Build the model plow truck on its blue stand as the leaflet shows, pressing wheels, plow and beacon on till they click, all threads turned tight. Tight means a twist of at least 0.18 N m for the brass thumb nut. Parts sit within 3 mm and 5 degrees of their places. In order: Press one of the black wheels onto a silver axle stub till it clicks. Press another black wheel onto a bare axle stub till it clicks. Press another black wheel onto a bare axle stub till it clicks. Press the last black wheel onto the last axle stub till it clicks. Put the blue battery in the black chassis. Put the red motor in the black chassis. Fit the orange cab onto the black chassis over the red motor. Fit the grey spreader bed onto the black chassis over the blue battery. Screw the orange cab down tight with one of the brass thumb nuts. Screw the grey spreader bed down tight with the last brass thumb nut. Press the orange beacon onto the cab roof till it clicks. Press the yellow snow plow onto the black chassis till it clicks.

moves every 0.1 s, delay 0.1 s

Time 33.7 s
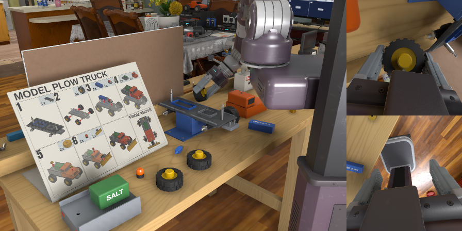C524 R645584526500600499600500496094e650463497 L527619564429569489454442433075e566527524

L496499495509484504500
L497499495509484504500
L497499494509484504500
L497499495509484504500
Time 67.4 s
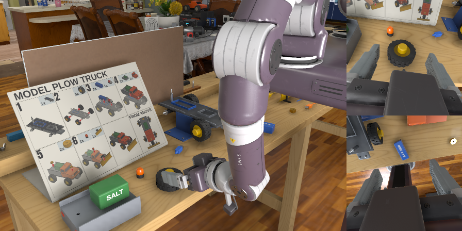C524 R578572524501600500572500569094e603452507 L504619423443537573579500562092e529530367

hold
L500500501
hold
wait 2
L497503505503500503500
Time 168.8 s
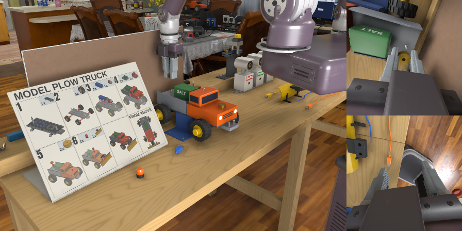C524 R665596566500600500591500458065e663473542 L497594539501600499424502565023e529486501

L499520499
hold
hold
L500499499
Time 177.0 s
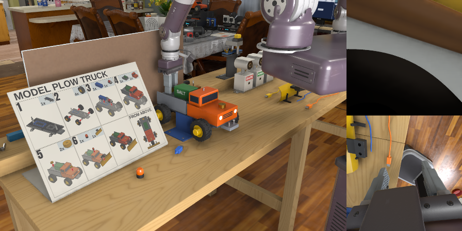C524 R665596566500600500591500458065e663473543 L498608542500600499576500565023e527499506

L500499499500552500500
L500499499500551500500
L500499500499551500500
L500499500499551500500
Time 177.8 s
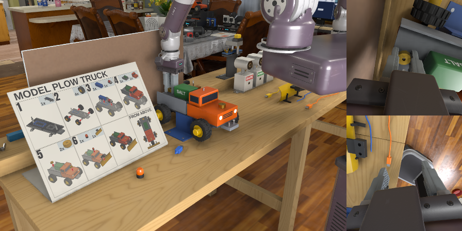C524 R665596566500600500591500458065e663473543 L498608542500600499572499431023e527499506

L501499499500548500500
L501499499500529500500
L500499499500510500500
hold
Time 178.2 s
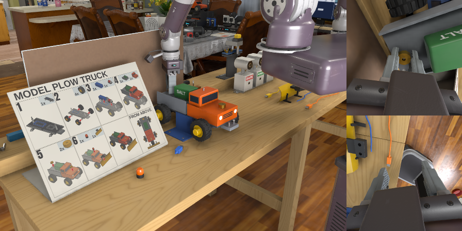C524 R665596566500600500591500458065e663473543 L498608542500600499525499403023e527499506

hold
L500499499500500500512
hold
hold
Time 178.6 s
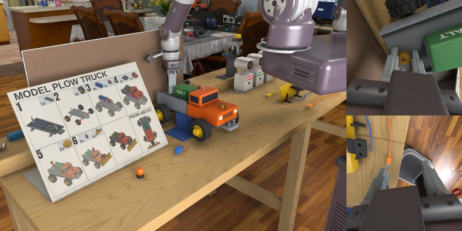C524 R665596566500600500591500458065e663473543 L498608542500600499524499403035e527499506

L501499499
L501499499500496500500
L501499499500478500500
L500499499500459500500
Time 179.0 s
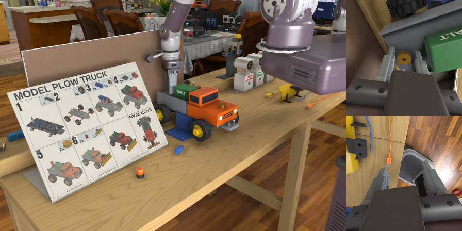C524 R665596566500600500591500458065e663473543 L498608542500600499538499408035e527499506

L500499499500451500500
L500499500500449500500
L500499500500449500500
L500499499500449500500
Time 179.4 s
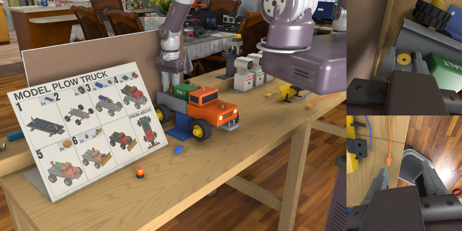C524 R665596566500600500591500458065e663473543 L498608543500600499587499451035e527499506

L500499499501449500500
L500499499501449500500
L500499499500448500500
L500499499500448500500
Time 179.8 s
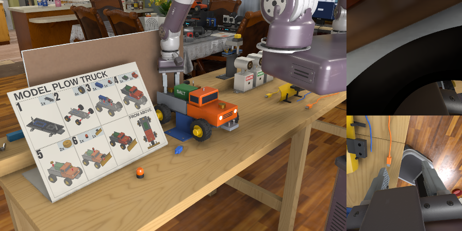C524 R665596566500600500591500458065e663473543 L498608543501600499596500527035e526499506

L501499499500449500500
L501499499500449500500
Re500500502 L500499499500449500500e502504498
L500499499500449500500
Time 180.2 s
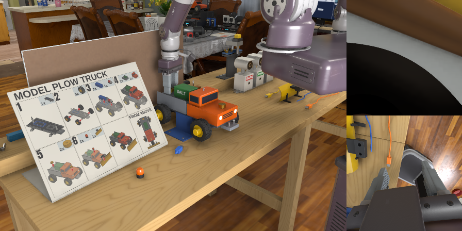C524 R665596566500600500591500458065e663473543 L498608543501600499540501592035e527500506

L500499499500449500500
L501500498500452500500
L501500498500471501500
L501499499500490501500
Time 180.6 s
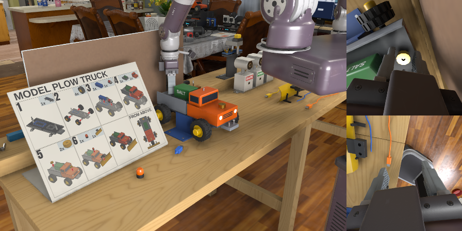C524 R665596566500600500591500458065e663473543 L498608542500600499477501597035e527500505

hold
L500499499
L500499499501501500465
hold
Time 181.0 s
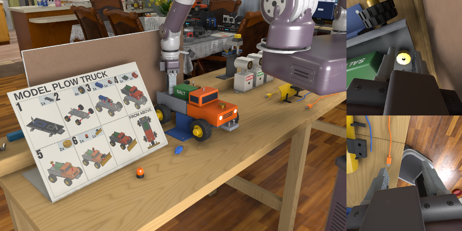C524 R665596566500600500591500458065e663473543 L498608542500600499475501597035e527500505

hold
L500499499500500500500
L500499499500504500500
L500499499500522500500
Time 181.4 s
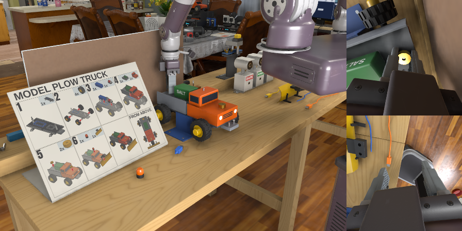C524 R665596566500600500591500458065e663473543 L498608542500600499477501597023e527500505

L500499499500541500500
L500499499500549500500
L500499499500551500500
L500499500499551500500
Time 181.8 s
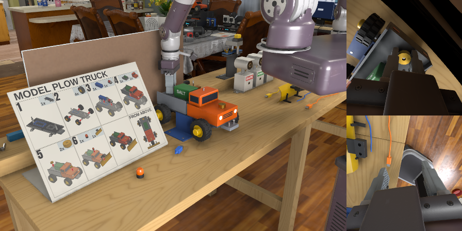C524 R665596566500600500591500458065e663473543 L498608542500600499537500593023e527499505

L500499500499551500500
L500499500499551500500
L500499500500552500500
L500499500500552500500
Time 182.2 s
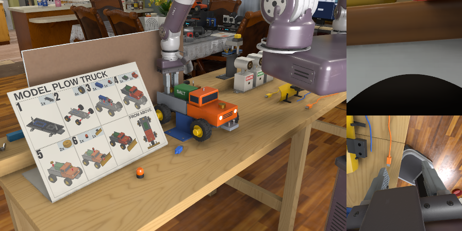C524 R665596566500600500591500458065e663473543 L498608542501600499595500531023e527499505

L500499500500551500500
L500499500500551500500
L500499499500551500500
L500499499500551500500
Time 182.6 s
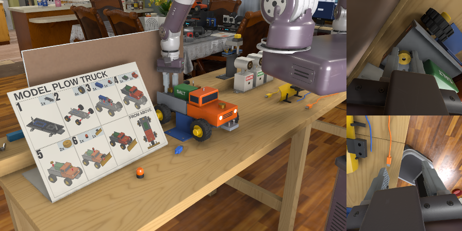C524 R665596566500600500591500458065e663473543 L498608542501600499593499463023e527499505

L500499499500551500500
L501499499500551500500
L501499500499548500500
L501499500499530500500
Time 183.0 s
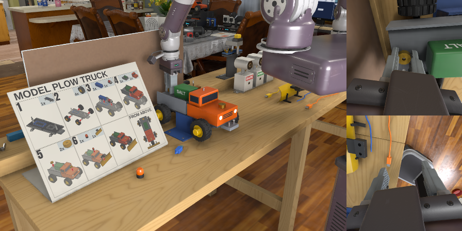C524 R665596566500600500591500458065e663473543 L498608542501600499533499405023e527499506

L501499499500510500500
hold
hold
L501499499500500500512
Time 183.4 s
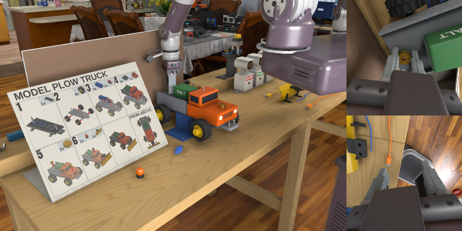C524 R665596566500600500591500458065e663473543 L498608542500600499524499403023e527499506

hold
hold
L500499499
L500499499500496500500
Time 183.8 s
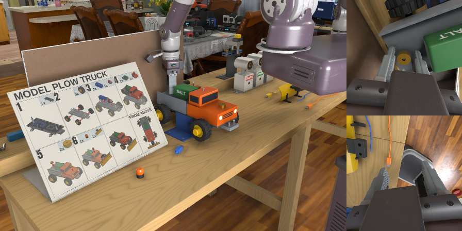C524 R665596566500600500591500458065e663473543 L498608542500600499524499403035e527499506

L500499499500478500500
L500499500500459500500
L500499500500450500500
L500499499500449500500
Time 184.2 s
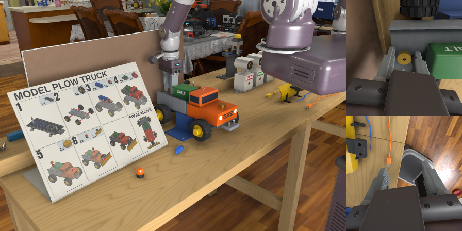C524 R665596566500600500591500458065e663473543 L498608543501600499569499428035e527499506

L500499499500449501500
L501499499500449501500
L501499499501449500500
L500499499501449500500
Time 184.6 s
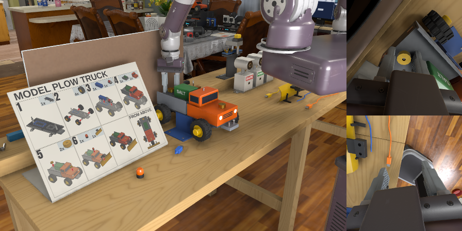C524 R665596566500600500591500458065e663473543 L498608543500600499599500488035e527499506

L500499499500449500500
L500499499500449500500
L500499499500449500500
L500499499500449500500
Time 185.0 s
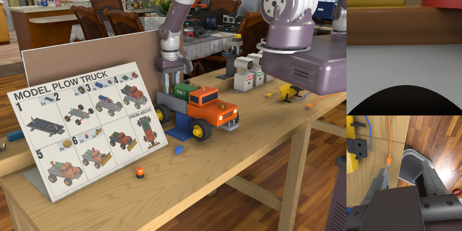C524 R665596566500600500591500458065e663473543 L498608543500600499572501569035e527499506

L500499498501449500500
L500499498501448500500
L500499499500448500500
L501499499500453500500
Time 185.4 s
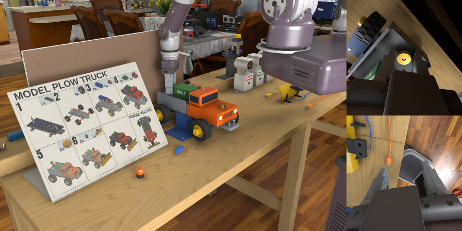C524 R665596566500600500591500458065e663473543 L498608542501600499511501599035e526499506

L501499499500471500500
L500499499500490500500
hold
hold
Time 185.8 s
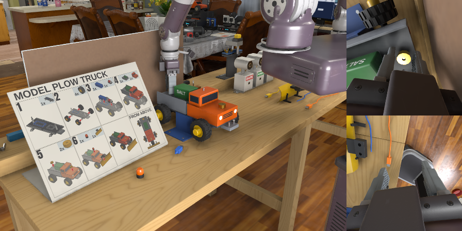C524 R665596566500600500591500458065e663473543 L498608542501600499475501597035e526499506

L500499500500500500465
hold
hold
hold
L501499499501504501500
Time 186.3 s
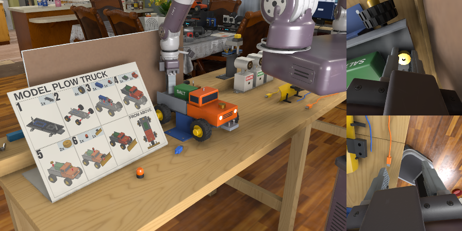C524 R665596566500600500591500458065e663473543 L498608542501600499475502597023e526499506

L501499499501522500500
L501499500500542500500
L501499499500550500500
L501499499500551500500
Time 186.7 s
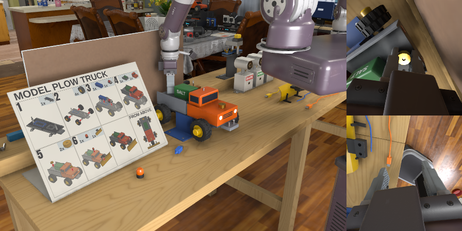C524 R665596566500600500591500458065e663473543 L498608542500600499518501598023e527499506

L501499499500551500500
L501499499500551500500
L501499499500551500500
L501499499499551500500
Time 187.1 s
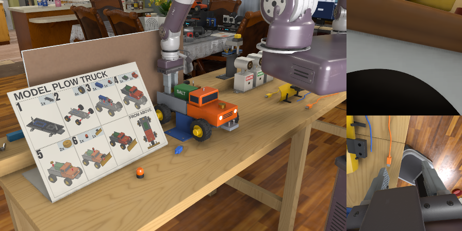C524 R665596566500600500591500458065e663473543 L498608543500600499582500557023e527499506

L501499499499551500500
L500499499499551500500
L500499499500551500500
L500499499500551500500
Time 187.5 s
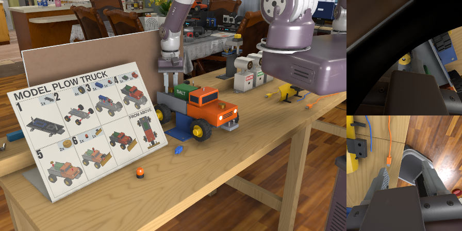C524 R665596566500600500591500458065e663473543 L498608543500600499598499482023e527499506

L500499499500551500500
L500499499500552500500
L500499499500552500500
L500499499499548500500
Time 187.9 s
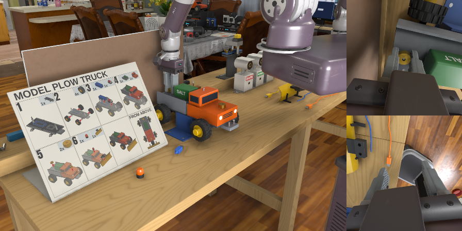C524 R665596566500600500591500458065e663473543 L498608543500600499565499424023e527499506

L500499499499529500500
L500499499500510500500
hold
hold
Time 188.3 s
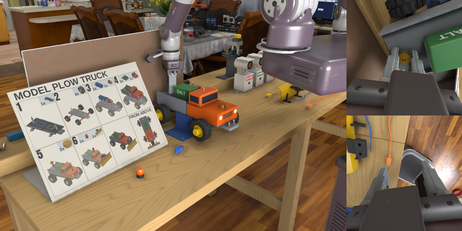C524 R665596566500600500591500458065e663473543 L498608542500600499524499403023e527499506

L499499499500499500512
hold
hold
L501499499
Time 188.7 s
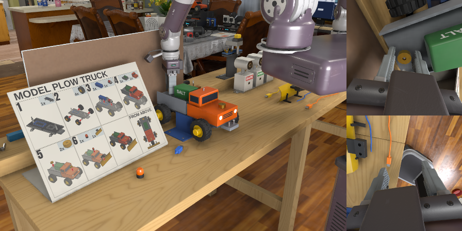C524 R665596566500600500591500458065e663473543 L498608543500600499524499403035e526499506

L501499499500497500500
L501499499500479500500
L500499499500459500500
L500499499500450500500
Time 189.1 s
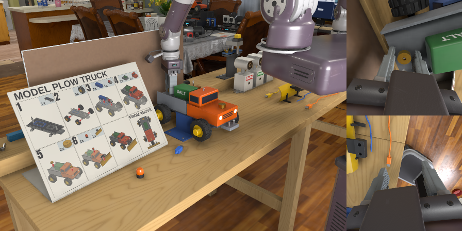C524 R665596566500600500591500458065e663473543 L498608543500600499546499411035e527499506

L500499499500449500500
Re500501502 L501499499500449500500e502504498
L500499499500449500500
L500499499500449500500
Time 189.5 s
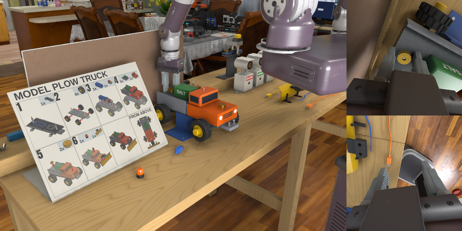C524 R665596566500600500591500458065e663473543 L498608543501600499595499469035e527500505

L500500499500449500500
L501500499500449501500
L500499499500449501500
L500499499501449500500
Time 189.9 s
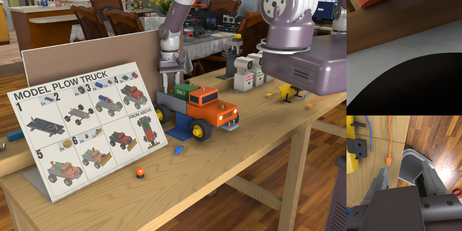C524 R665596566500600500591500458065e663473543 L498608543500600499593500536035e527500506

L500499499501449500500
L500499499500448500500
L500499499500448500500
L500499499501449500500
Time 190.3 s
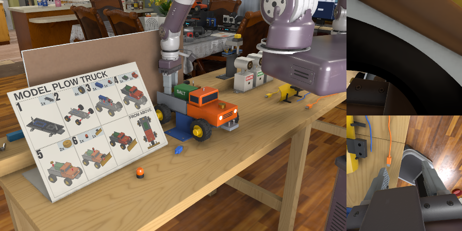C524 R665596566500600500591500458065e663473543 L498608542501600499540501592035e527500505

L501499499501453500500
L501499499500471500500
L500499499500490500500
L500499499
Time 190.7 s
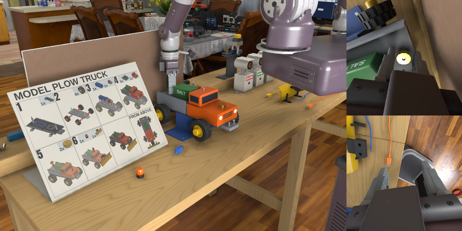C524 R665596566500600500591500458065e663473543 L498608542501600499477501597035e527500505

hold
hold
hold
L500499499500500500465
hold
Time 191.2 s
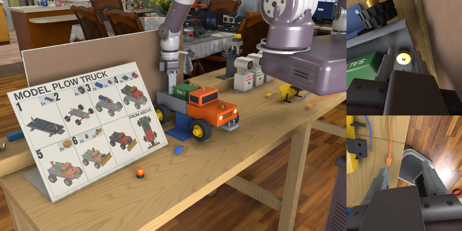C524 R665596566500600500591500458065e663473543 L498608542501600499476501597034e527500505

hold
hold
L500499499500512500500
L500499499500533500500
L500499500500547500500
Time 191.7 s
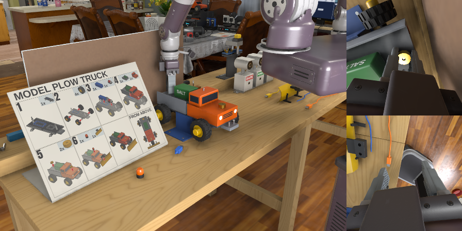C524 R665596566500600500591500458065e663473543 L498608542501600499490501599023e527500505

L500499499500550500500
L500499499500551500500
L501499499500551500500
L501499499500551500500
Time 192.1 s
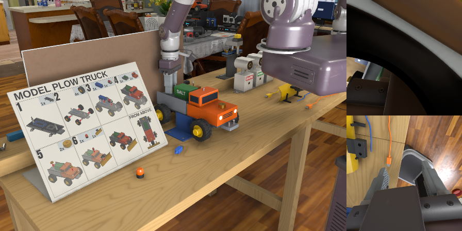C524 R665596566500600500591500458065e663473543 L498608543501600499554500584023e527499505

L501499499500551500500
L500499499500552500500
L500499499500551500500
L500499499500551500500
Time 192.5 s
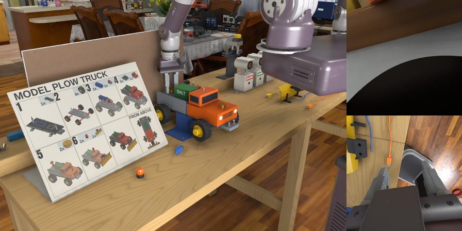C524 R665596566500600500591500458065e663473543 L498608543501600499598500521023e527499506

L500499499500551500500
L500499499500551500500
L500499499499552500500
L500499499499552500500
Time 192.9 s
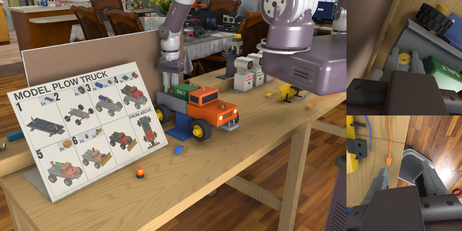C524 R665596566500600500591500458065e663473543 L498608543501600499584499446023e527499506

L500499499500551500500
L500499499500539500500
L500499499500519500500
hold
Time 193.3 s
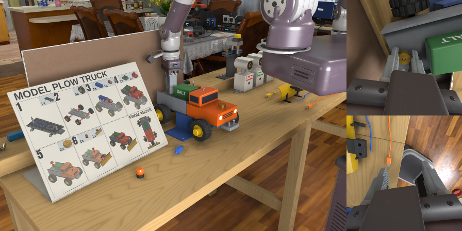C524 R665596566500600500591500458065e663473543 L498608542500600499528499404023e527499506

hold
L500499499500499500512
hold
L500499499500500500500
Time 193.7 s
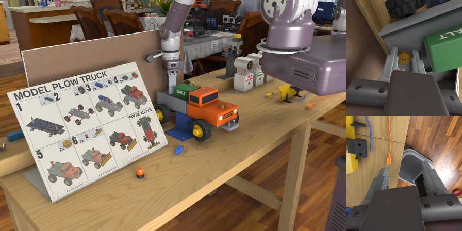C524 R665596566500600500591500458065e663473543 L498608543500600499524499403035e527499506

hold
L501499499500496500500
L501499499500478500500
L500499499500459500500
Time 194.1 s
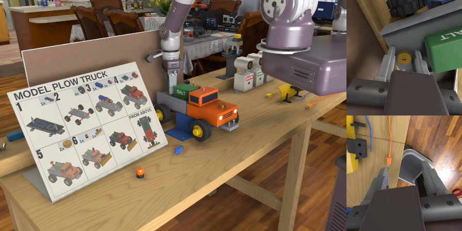C524 R665596566500600500591500458065e663473543 L498608543500600499538499408035e527499506

L500499499500451500500
L500499499500449500500
L500499499500449500500
L500499499500449500500
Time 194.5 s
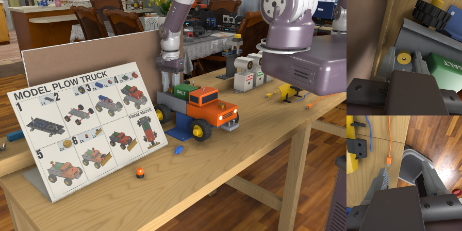C524 R665596566500600500591500458065e663473543 L498608543501600499587499451035e527499506

L500499499500449500500
L500499499501449501500
L500499499501449501500
L501499499500449500500
